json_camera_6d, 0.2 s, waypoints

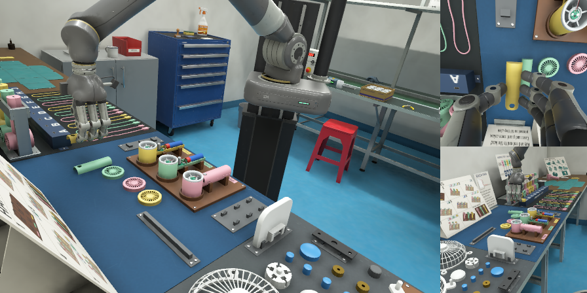R -395 -44 933, -14 90 42, 70 39 -60, 24, tips 0 -25 175, 30 22 178, 0 22 178, -30 22 178. Base. Camera 502, 12 -90 -42
{"arm": {"position": [-0.395, -0.044, 0.933], "rotation": [0.700, -0.209, 0.683, 0.700, 0.393, -0.597], "gripper": 0.024, "thumb": [0.000, -0.025, 0.175], "index": [0.030, 0.022, 0.178], "middle": [0.000, 0.022, 0.178], "ring": [-0.030, 0.022, 0.178]}, "base": [0.000, 0.000, 0.000]}

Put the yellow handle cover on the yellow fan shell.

{"arm": {"position": [-0.306, -0.050, 0.968], "rotation": [0.701, -0.213, 0.681, 0.700, 0.389, -0.599], "gripper": 0.010, "thumb": [0.000, -0.015, 0.172], "index": [0.030, 0.016, 0.176], "middle": [0.000, 0.017, 0.176], "ring": [-0.030, 0.016, 0.176]}, "base": [0.000, 0.000, 0.000]}
